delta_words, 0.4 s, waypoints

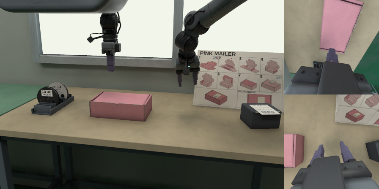R 198 272 1122, 14 87 48, 99 -14 -3, 55. L -141 227 1190, 0 100 0, -20 0 -98, 0. Base. Camera 1285, 0 28 96, 100 0 0

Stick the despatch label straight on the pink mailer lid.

R right 89 down 8 near 69 tipaway 6 ccw 20 tipright 17 L right 0 tipaway 0 open 1 B500500500
